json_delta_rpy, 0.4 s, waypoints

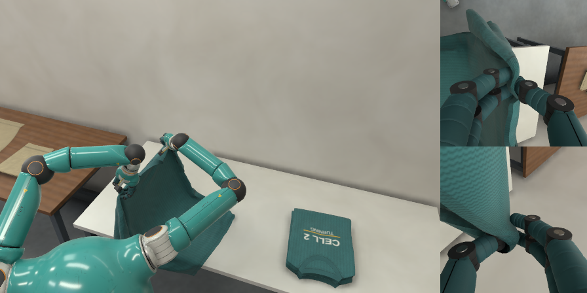R 608 -355 367, 81 16 -56, 40 54 74, 0, tips 0 -8 146, 12 4 148, -12 3 147. L 328 -136 365, 23 30 -92, 56 73 38, 0, tips 0 4 147, 12 -7 147, -12 -5 148. Base. Camera -707 -211 1319, 77 -23 -60, -28 -96 2

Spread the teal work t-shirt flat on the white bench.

{"right": {"position": {"x": 1.4, "y": 0.4, "z": -0.1}, "rotation": {"roll": 0.9, "pitch": -0.2, "yaw": 0.0}, "thumb": {"thumb_x": 0.0, "thumb_y": 17.6, "thumb_z": -8.7}, "index": {"index_x": 0.0, "index_y": -15.8, "index_z": -7.8}, "middle": {"middle_x": 0.0, "middle_y": -11.6, "middle_z": -5.5}}, "left": {"position": {"x": 0.3, "y": 1.7, "z": 0.0}, "rotation": {"roll": 0.0, "pitch": 0.1, "yaw": 0.0}, "thumb": {"thumb_x": 0.0, "thumb_y": -17.9, "thumb_z": -9.4}, "index": {"index_x": 0.0, "index_y": 14.0, "index_z": -6.4}, "middle": {"middle_x": 0.0, "middle_y": 15.5, "middle_z": -7.3}}}
